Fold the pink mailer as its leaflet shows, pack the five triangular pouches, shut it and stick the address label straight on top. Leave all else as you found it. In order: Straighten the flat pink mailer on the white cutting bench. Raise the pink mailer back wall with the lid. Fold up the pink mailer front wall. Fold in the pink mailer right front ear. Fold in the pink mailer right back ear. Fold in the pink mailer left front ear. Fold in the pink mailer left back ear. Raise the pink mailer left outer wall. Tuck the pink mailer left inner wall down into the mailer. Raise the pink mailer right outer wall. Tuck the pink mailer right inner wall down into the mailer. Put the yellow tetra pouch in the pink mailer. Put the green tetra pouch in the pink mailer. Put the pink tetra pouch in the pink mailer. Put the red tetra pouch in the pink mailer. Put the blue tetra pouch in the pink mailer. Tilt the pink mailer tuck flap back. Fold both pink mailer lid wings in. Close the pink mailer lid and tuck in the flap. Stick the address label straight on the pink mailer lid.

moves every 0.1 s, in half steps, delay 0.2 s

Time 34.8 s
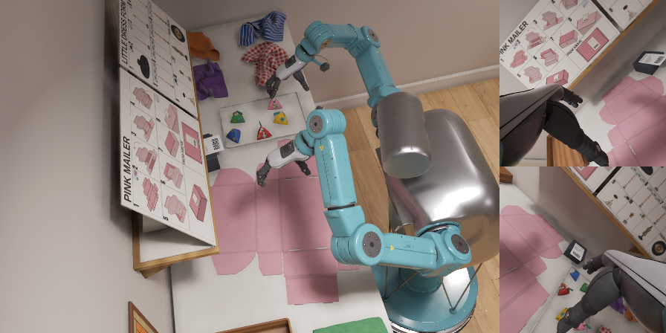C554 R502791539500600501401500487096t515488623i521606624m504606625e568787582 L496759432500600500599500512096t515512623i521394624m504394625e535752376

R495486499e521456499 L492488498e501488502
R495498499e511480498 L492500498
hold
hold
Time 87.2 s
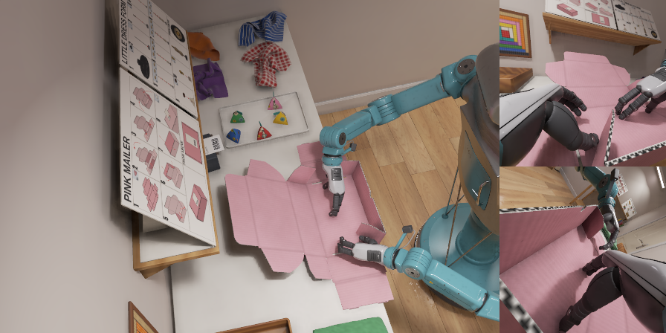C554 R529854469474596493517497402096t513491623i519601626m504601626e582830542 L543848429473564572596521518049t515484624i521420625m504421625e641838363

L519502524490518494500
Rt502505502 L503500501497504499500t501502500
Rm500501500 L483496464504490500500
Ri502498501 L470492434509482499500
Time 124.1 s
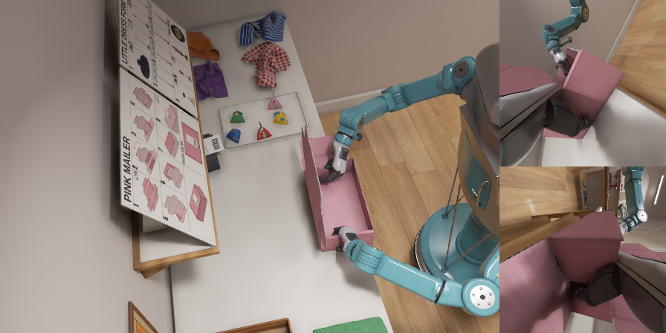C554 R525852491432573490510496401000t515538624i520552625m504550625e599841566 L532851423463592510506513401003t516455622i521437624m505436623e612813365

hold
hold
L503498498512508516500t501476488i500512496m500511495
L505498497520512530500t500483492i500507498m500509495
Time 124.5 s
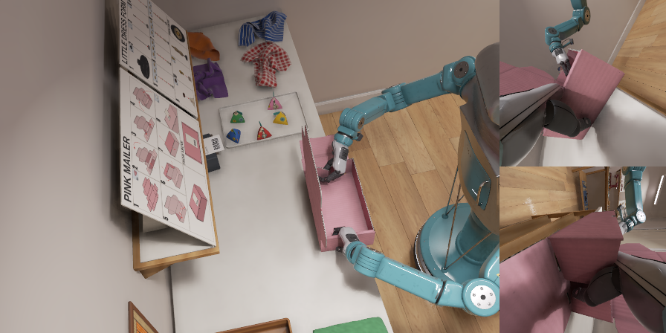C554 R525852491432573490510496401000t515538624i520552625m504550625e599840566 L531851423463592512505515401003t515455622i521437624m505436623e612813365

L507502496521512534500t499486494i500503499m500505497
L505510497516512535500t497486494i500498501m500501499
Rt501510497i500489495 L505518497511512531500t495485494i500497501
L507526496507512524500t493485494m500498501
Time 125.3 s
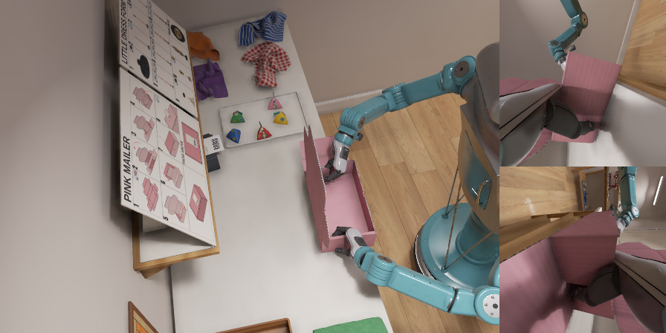C554 R525851491432573489511495401000t515537624i522551625m504550625e599840566 L531848424441578522496525403013t519464625i521435625m504438622e620819361

L511532498501508502500i500502500
L509524499497502488500i500501500
L507512503493498481500
L503500505488496484500t499488496
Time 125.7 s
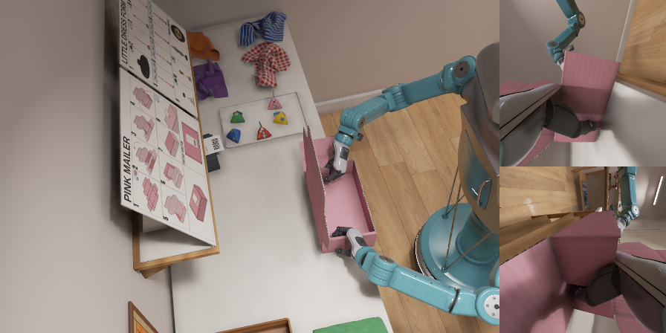C554 R525852491432573490511496401000t515537624i520551625m504550625e599841566 L531849423441578521496523403013t520464625i521436624m504436624e620818361

L501496506491498493500t502489496i500502499
L500496504t502491497i500502499
hold
L499502503501500502500
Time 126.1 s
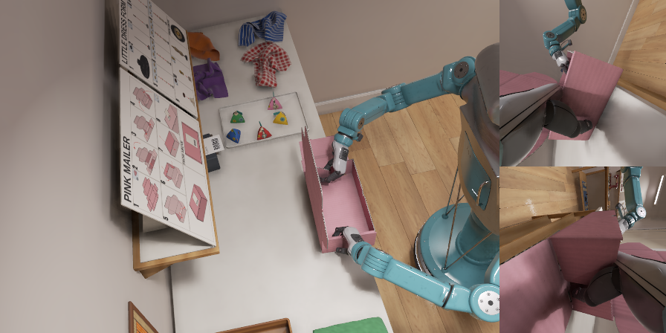C554 R525852490433573490511496401000t515537624i520551625m504550625e599840566 L532849423452587512503516401008t516459624i521437624m504436624e616814362

Lt502492497
hold
hold
Lt503482493i499508498m500503499
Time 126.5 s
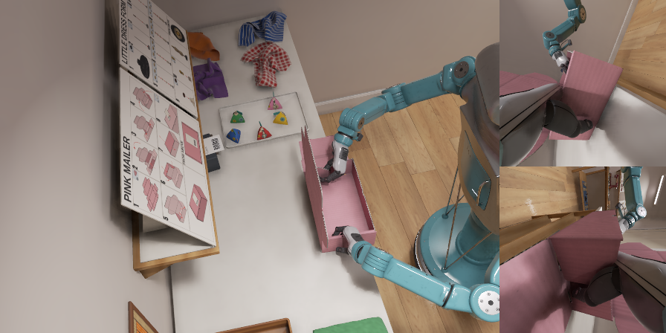C554 R525852490433573490510496401000t515537624i520551625m504550625e599840566 L532849423451586512503516401008t517459624i521437624m504436624e616815362

Lt504470485i499516494m500508497
Lt505465480i499520492m500510496
Lt506465479
Li499520492
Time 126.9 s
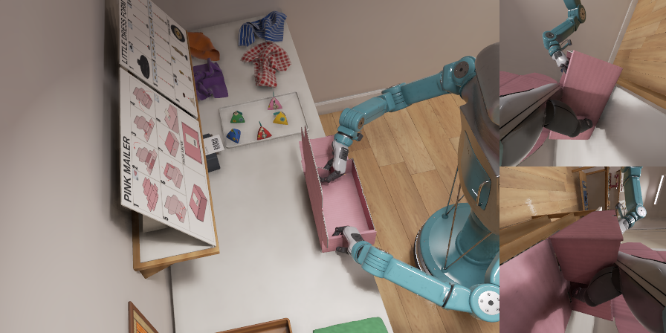C554 R525852490433573490510496401000t515537624i520551625m504550625e599840566 L532849423451586512503516401004t517457623i521439623m504438623e616815362

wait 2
L501504502512508500500t505471485i501515494m500507497
L502510499521512504500t504478490i501510497m500504499
L502510499520512514500t504481492i500507497m500502499e518524499
L505512497514512524500t504482493i500504499m500499500
L505518497510512524500t502482494i500502500m500498501
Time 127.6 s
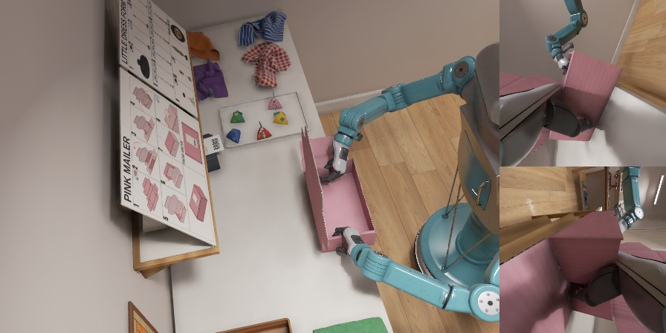C554 R525852490433573490511496401000t515537624i520551625m504550625e599840566 L532850423451585519499521402005t517459624i521440623m504439623e617816363

L508526498507510519500t497483494i500501501
L510532497508510516500t495483494i500501500
L510536497505512516500t495484494
L510538497504512514500
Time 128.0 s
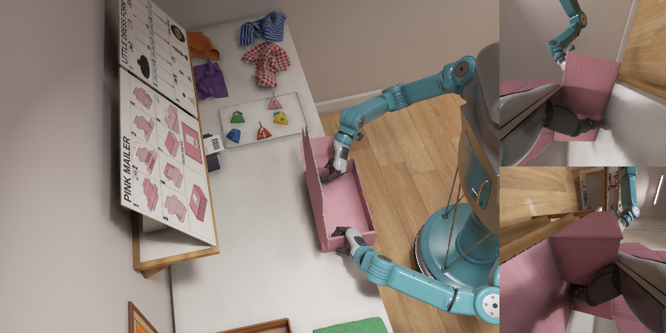C554 R525852491433573490510496401000t515537624i520551625m504550625e599840566 L531849424441578522496524403009t522463625i520438624m504438624e620818361

Lt494485495i500502500m500499500
L510532497505508497500
L508524498501502486500i500501500
L504512500496498481500
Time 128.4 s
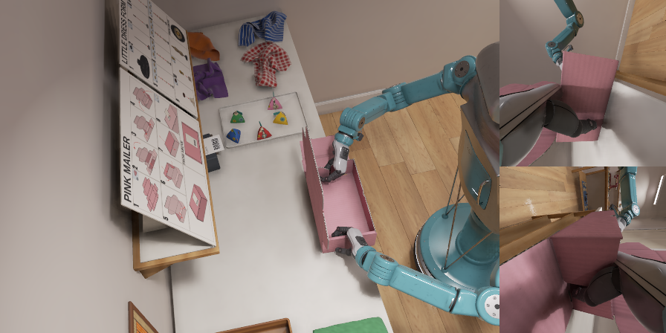C554 R525852491433573490511496401000t515537624i520551625m504550625e599840566 L531848424438575521494522403011t522464625i520438624m504438624e620818361

L499500503488496484500t500487496
L498498504492498491500t502489496
Li500503499m500501500
Lt502491497m500502500
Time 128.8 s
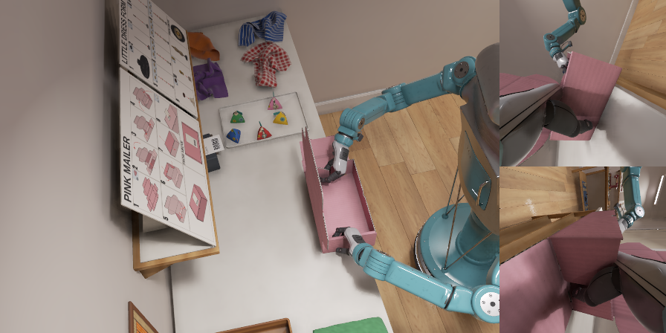C554 R525852490433573490511496401000t515537624i520551625m504550625e599841566 L532850423451586513503516401007t515459624i520437624m504437624e617814362

Lt502491497
hold
L501502502507504500500t502490497
L500508500517508501500
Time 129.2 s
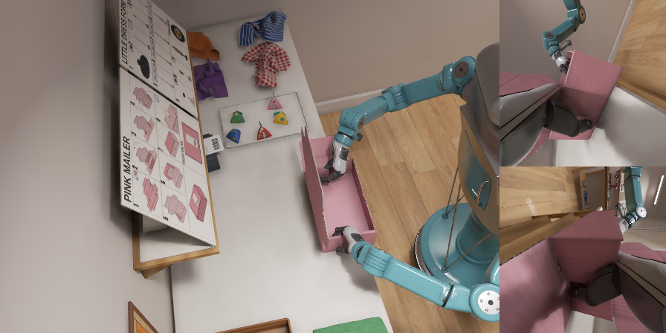C554 R525852490433573490511496401000t515537624i520551625m504550625e599840566 L532849423451587512502516401006t516459624i520438624m504437624e616814362

L501510497519512508500t503490497
L502512496514512520500t503488496i500502500m500499500
L504516495510508524500i500502500m500499500
L507524496505508520500
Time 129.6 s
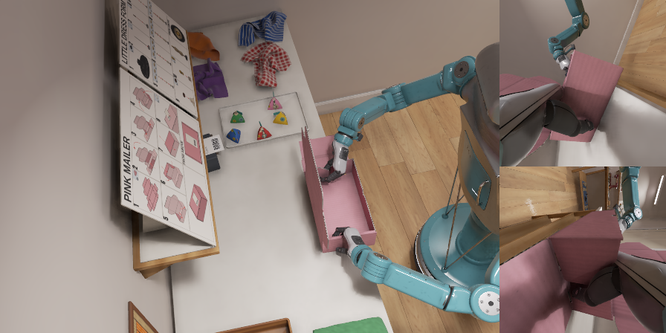C554 R525852491433573490510496401000t515537624i520551625m504550625e599840566 L532849424450584521498523403009t517462625i520438624m504438624e617817362

L507530496503508517500t496484495
L507534496503508517500e520522498
L509538495503510517500
L507540496
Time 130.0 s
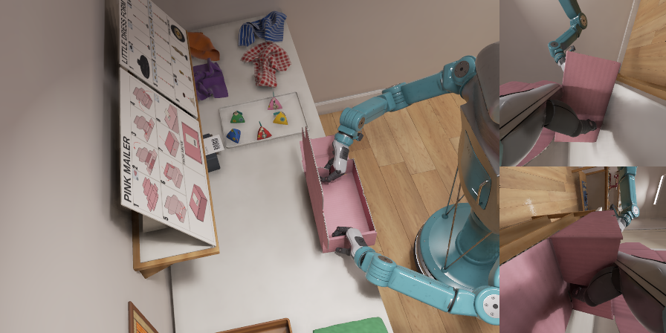C554 R525852491433573490511496401000t515537624i520551625m504550625e599840566 L531848424441577523495525403012t521464626i520437624m504437624e620819361

L508536498501510506500
L506528499500504493500
L504518500497500483500
L499504503489496481500
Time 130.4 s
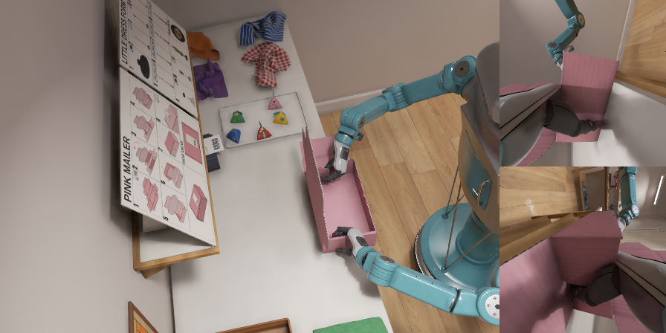C554 R526852491433573490511496401000t515537624i520551625m504550625e599840566 L531848424439576522494523403012t521464626i520437624m504437624e620818360

L495498503489496486500
Lt503488496
L501498502500502500500i500504499m500502499
hold
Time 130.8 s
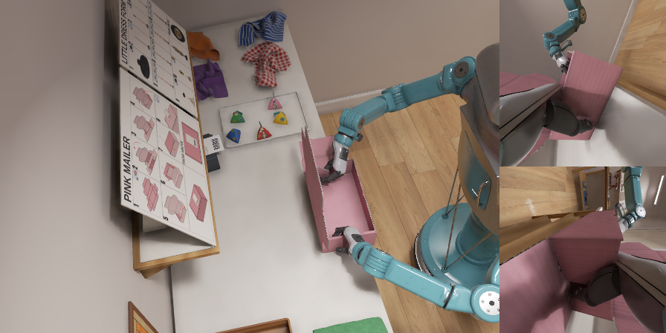C554 R525852490433573490511496401000t515537624i520551625m504550625e599841566 L532849423452587513503516401007t515459625i520438624m504437624e616814362

hold
L499500503501500502500t502492497i500503499m500501500
Lt500497499i500501500
Lt499500500i500499500m500499500
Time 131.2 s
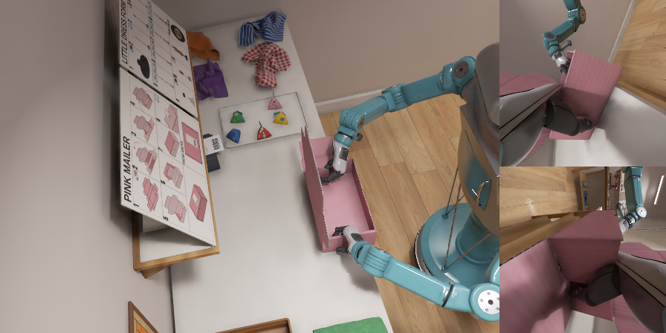C554 R525852490433573490510496401000t515537624i520551625m504550625e599840566 L532849423452587513502516401006t516459625i520438624m504437624e616813362

L500500500t500501500i500498500m500498500
Lt500501500i500497500m500497500
Lt500501499i500497500m500497500
Lt500506499i500494500m500494500
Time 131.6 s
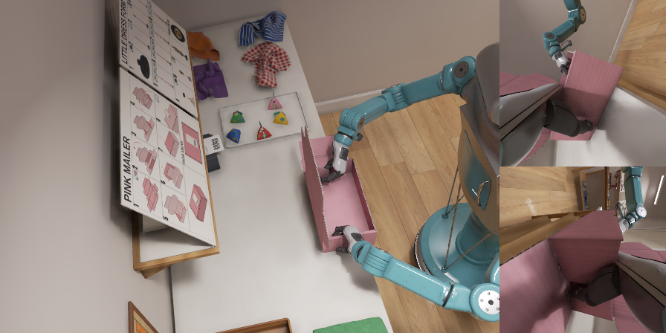C554 R525852490433573490510496401000t515537624i520551625m504550625e599840566 L532849423451586513502516401010t515462625i521437624m504436624e616814362

Lt500519499i500488501m500488501
Lt500522500i500483501m500484501
Lt500521500i500481501m500482501
Lt500518500i500481500m500482500
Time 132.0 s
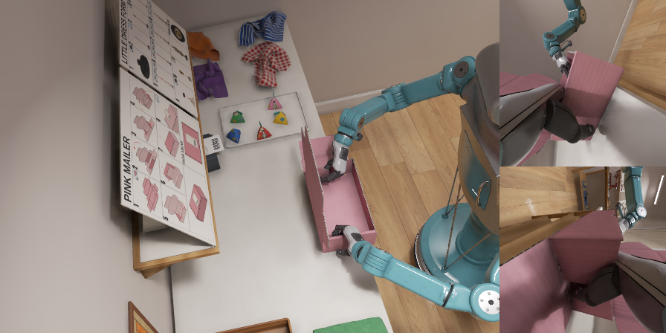C554 R525852490433573490510496401000t515537624i520551625m504550625e599840566 L532849423451586513502516401031t515473624i521427625m504426625e616814362

Lt500518500i500482500m500482500
Lt500518500i500486500m500482500
Lt500515500i500492499
Li500495499
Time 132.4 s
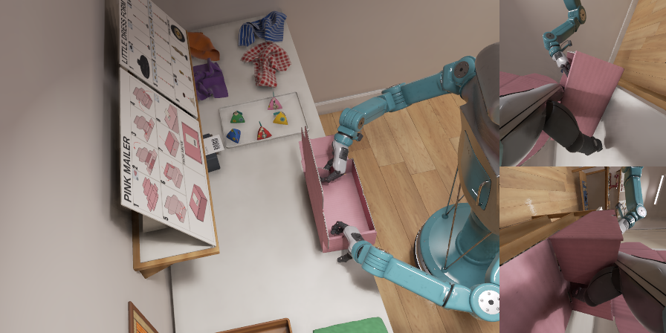C554 R525852490433573490510496401000t515537624i520551625m504550625e599840566 L532849423451586513502516401079t515497625i521401626m504403626e616814362

Rt502510497 Lm500499500
L498500501497498499500i501497499m500502500
L503494505482490497500i501500500m500503500
L506484510470482497500i500501500
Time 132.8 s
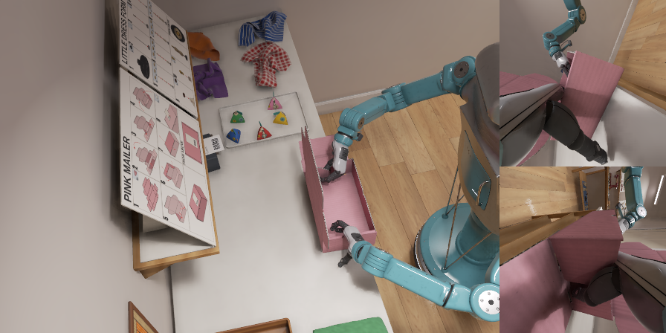C554 R525852490433573490510496401000t515537624i520551625m504550625e599840566 L532849423452587513502516401096t515509624i521397625m504394626e616814362

L507466508477486497500
L509456504
L507468500
L503488501500500500500
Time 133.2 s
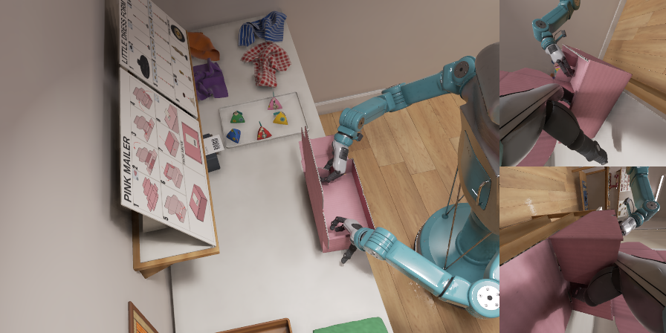C554 R525852491433573490510496401000t515537624i520551625m504550625e599840566 L533844424453588495512501401094t515509624i521402626m504397626e614808362

hold
hold
hold
R500502500t501505498i500495498m500499499 L501454502502500487500
R500498500t499500500i500499500m500499500 L503412510504500476500e465450516
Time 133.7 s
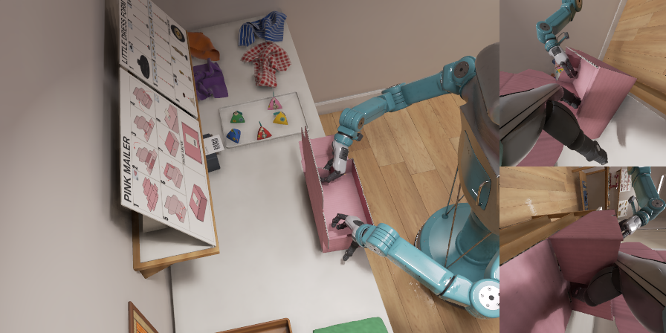C554 R525852490433573490510496401000t515537624i520551625m504550625e599840566 L534841424453588495512500401094t515509624i521402627m504397626e613806361

R500484500t500499500i500501500m500501500 L498412539503500475500
R501466502497500499500t500499500i500502500m500502500 L493442570503500477500
R507434512493506492500t500498500i500502500m500503500 L489478591503500482500
R516410523489512486500t500498500i500503500m500503500 L488514593503500489500
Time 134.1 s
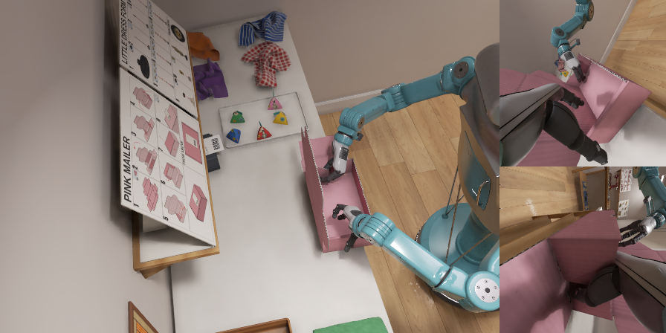C554 R525851490433573490511496401001t515536624i521552625m504551625e599840566 L535828428464593497512501401094t515509624i521402627m504397626e607799365

R517408529485518479500t500492500i500510500m500511500 L489558572501500495500
R514424531479522473500t500487500i500515500m500515500 L493590544e491538524
R508454533474526464500t500483500i500519500m500516500 L496608524e503546512
R501480537469532456500t500482500i500519500m500518500 L498606515
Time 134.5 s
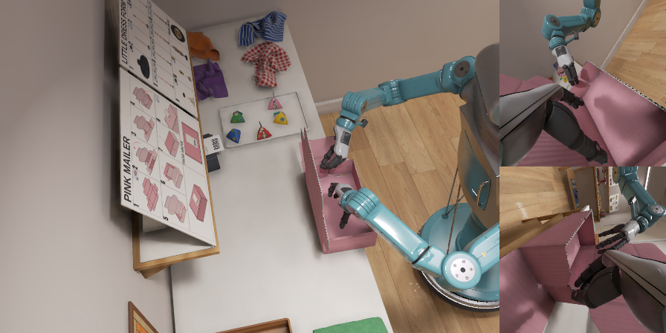C554 R528835495439579489502488401009t515532624i521556625m504556625e595835568 L533830446474596498512501401094t515509624i521402627m504397626e598799377

R499492540466536455500t500482500i500518500m500519500 L498578508
R499494540466536455500t500482500i500518500m500520500 L498546501
R499494540466536455500t500482500i500518500m500519500 L502530499
R498496539465536453500t500482498i500516500m500518500 L500530500
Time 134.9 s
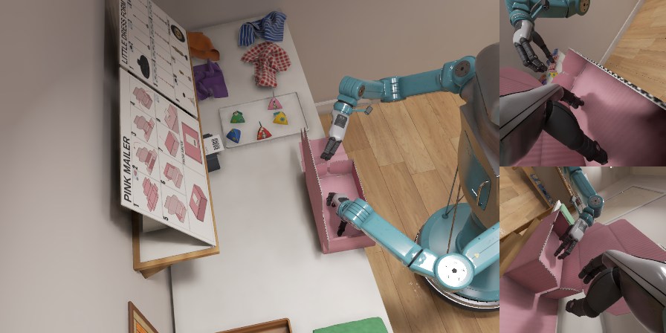C554 R530828502461590482473470409053t515511625i521580625m504579625e596834570 L532851449474597498512501401094t515509624i521402627m504397626e598808380

R498498539465536453500t500488498i500511500m500515500 L502528499i501495499
R495502538468534454500i501508499 Li502493498
R492510526468534454500
R493520511468536454500i500502499 L498526497t502498501i503492498
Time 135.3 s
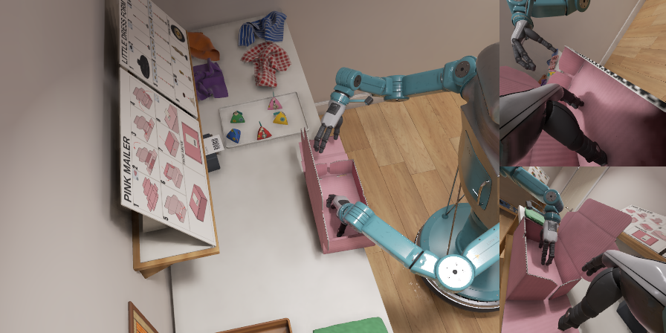C554 R531827510485592464440463429096t515490623i521602625m504602626e599836572 L532853450473596499512503401095t514510624i519403627m504397626e599810380

R491526501466536455500
R491528501466536455500e518530480
R493528500465536453500e519530477 Lt502497501i503497499
R493532497468534454500 Lt501495501i501503501m500501500
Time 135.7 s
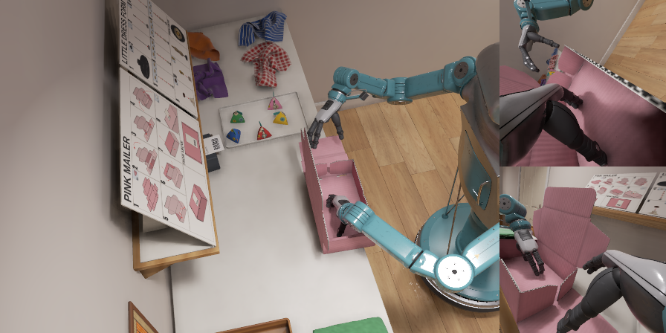C554 R531830512502583444414473457096t515488623i521605624m504606626e603840572 L532853450473596499512502401096t514510624i520396625m504397626e599810380

R494546490475528466500 Lt501490502i501508502m500503500
R497558483484520477500 Lt501488503i500510503m500504500
R499542487492510486500 Lt501490503i501508502m500502500
R499516494 Lt501492502i501506502
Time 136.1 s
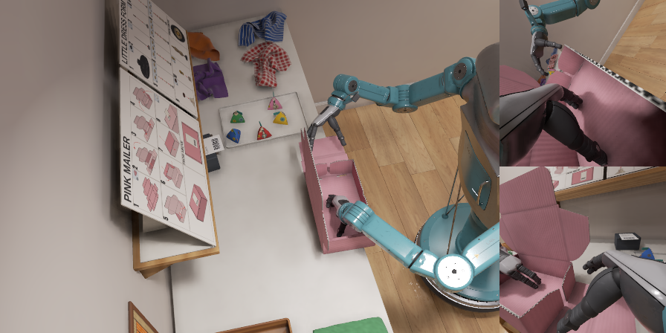C554 R530836511509565425401495484096t515488623i521605624m504606626e608847567 L532853450473596498512502401096t514510624i520396625m504398626e599810380

R497502499500500500500 Lt501492502
Lt501492502
R497502499
R500504496 Lt501494502i501503501m500499500
R502518476 Lt501495502
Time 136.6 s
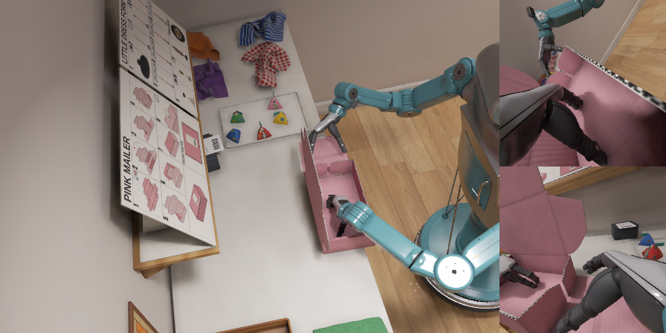C554 R530841509509562422401500488096t515488623i521605624m504606626e610849565 L532853450473596499512502401096t514510624i520397625m504400625e599810380

R503530454 Lt501496501i501502501
R505528441 Lt501493502i501504501
R504520440 Lt501490503i501506502m500501500
R505512441 Lt501491502i501505501
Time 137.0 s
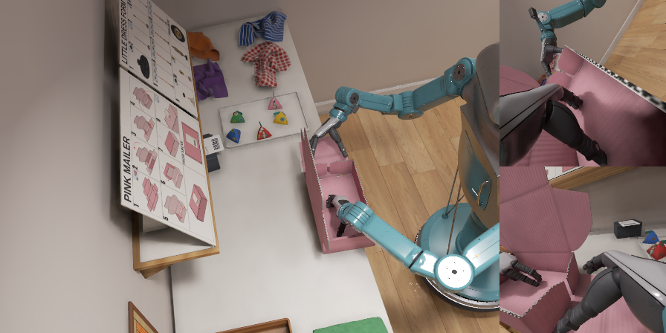C554 R531844504510562422401500488096t515488623i521605624m504606626e611851563 L532853450473596499512502401096t514510624i520397625m504400625e599810380

R506506440
R509506437 Lt501490502
R509504437t503500500i501500500 Lt501492502i501505501
R505502446t503499500 Lt501494502i501504502m500499500
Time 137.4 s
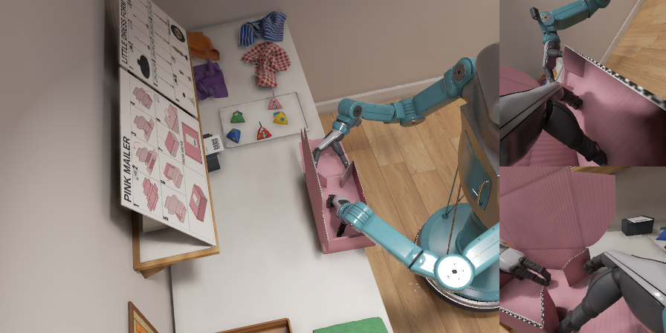C554 R532847493509562422401500488096t513488623i520606624m504606626e611853556 L532853450473596499512502401096t514510624i520397625m504400625e599810380

R502502457i501501500 Lt501495502i501504502
R500502472 Lt501496501i501503501m500498500
R499502487
Rt501498499 Lt501494502i501503501
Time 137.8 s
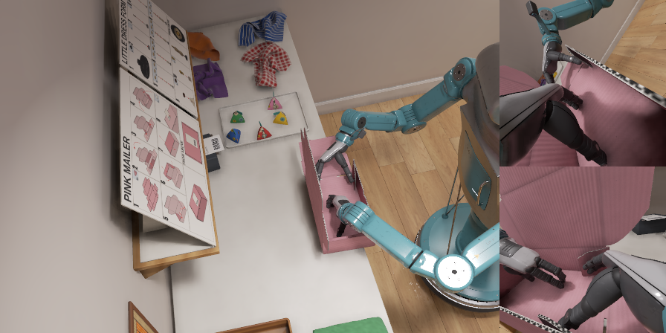C554 R534847481509562422401500488096t516489623i521606624m504606626e610854550 L532853450473596499512502401096t514510624i520397625m504400626e599810380

R499502498 Lt501495502i501502501
Rt501497499 Li501501501
R498502504
R493502532t500497499 Lt501492502i501504501m501501500
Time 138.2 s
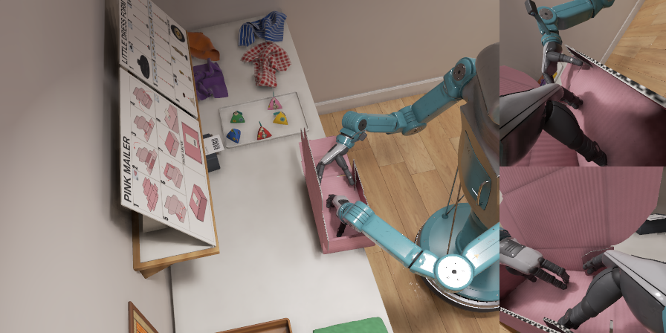C554 R534847479509562422401500488096t516489623i521606624m504606626e610854549 L532853450473596499512502401096t514510624i520398625m504399626e599810380

R488500565m500501499 Lt502488503i501507502m501503500
R486494585e504490546
R485486593t499498499e503486547 Lt501491502i501505501m500501500
R486474597 Lt501493502i501503501
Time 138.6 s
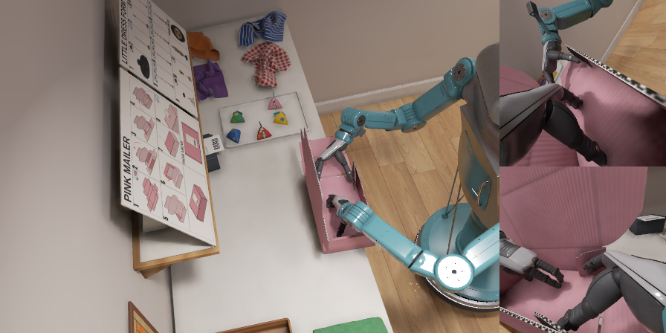C554 R533847486509562422401500488096t516488623i521605624m504606625e610854553 L532853450473596499512502401096t514510624i520398625m504399625e599810380

R485468595t499500500m500500501 Lt502492502i501503501
R489478560t500501501 Lt502494502m500499500
R493494520
Rm500499500
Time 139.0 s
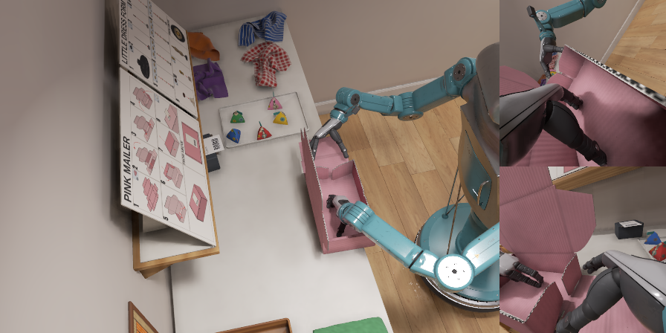C554 R531842506509562422401500488096t515486622i522606624m504607625e611850564 L532853450473596499512502401095t513510624i520398625m504400625e599810380

Lt502493502
Rt500501500
Lt502494502
Li501503501
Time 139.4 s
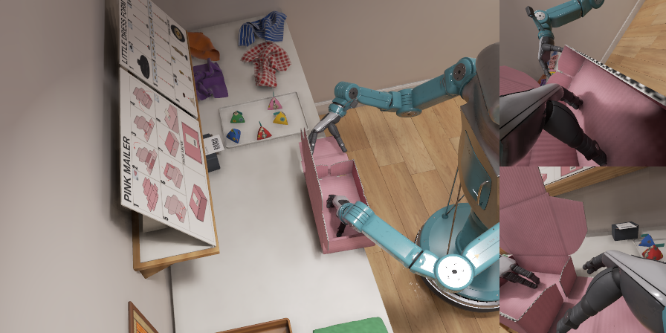C554 R530841509509562422401500488096t515487623i522606624m504606626e610849565 L532853450473596499512502401096t514510624i520398625m504400625e599810380

R495504499
Lt502495502i501502501m500499500
Lt502496501
Lt502497501i501502501
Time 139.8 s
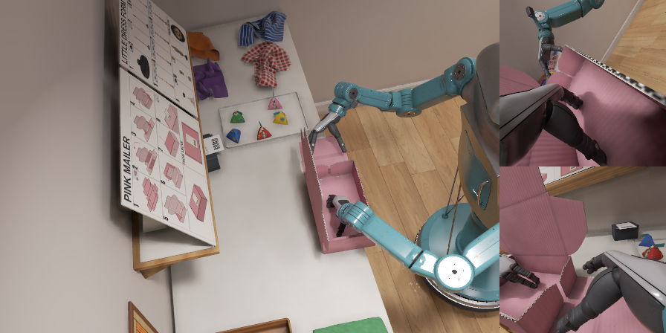C554 R530841509509562422401500488096t516488623i522606624m504606625e610849565 L532853450473596499512502401095t514509624i520398625m504400625e599810380

L500524496i501502501
Lm500499500
hold
Lt502494502i502503501m500501500
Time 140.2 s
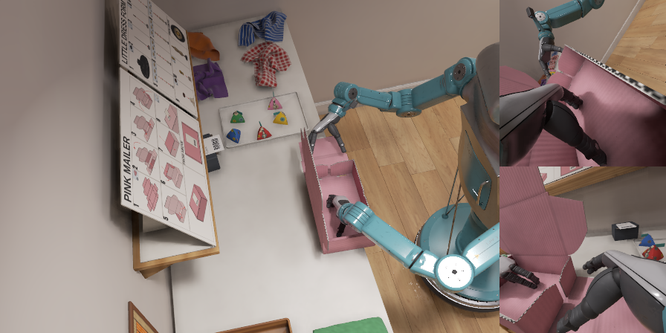C554 R530841509509562422401500488096t516488623i522606624m504606625e610849565 L532853450473596499512502401096t513510624i519398625m504399625e599810380

Lt502489503i501506502m500502500
Lt502487503i501508502m500503500
Lt502489503i501507502
Lt502491502i501506501m500501500
Lt502493502i501505501m500499500
Lt502495501i501504501m500498500
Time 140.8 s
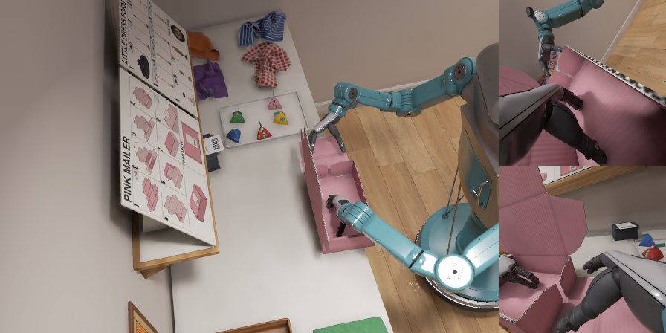C554 R530841509509562422401500488096t516488623i522606624m504606625e610849565 L532853450473596499512502401095t513509624i520397625m504401625e599810380

hold
Lt502496501i501503501
Lt502496501m500499500
R501502502502496503500t500509502i500494501m500497500 Lt502497501
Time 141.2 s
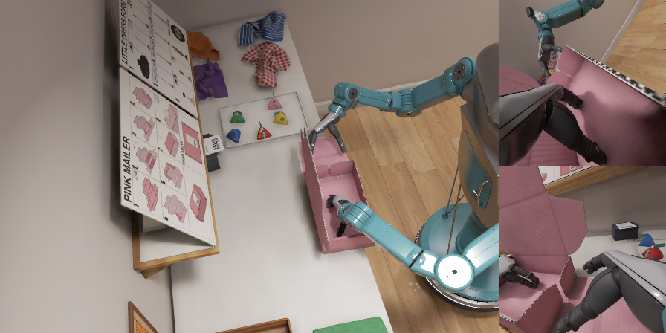C554 R530841509509562422401500488096t516488623i522606624m504606625e610849565 L532853450473596499512502401096t513510623i520397625m504400625e599810380

R509496507512486521500t500515502i500488501m500491500 Li502502501m500499500
R517488513522474536500t500516501i500486501m500488500
R523486514526468543500t499512500i500488500m500488500
R525486515528466544500t499510500i500488500m500488500
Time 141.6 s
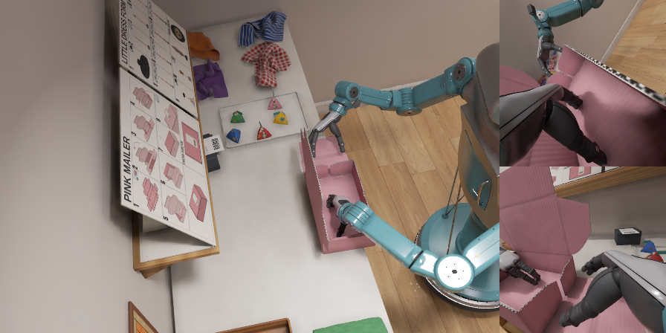C554 R532840510508567426402491481084t516499625i521596625m504600625e610848566 L532853450473596499512502401096t513510623i520397625m504399625e599810380

R524486513528466544500i500489500m500488500
R524486513526466543500t500506500i500495500m500489500 Lt502498501
R525488515526466543500i500496500m500495500
R526490517526468543500t500503500i500498500m500497500
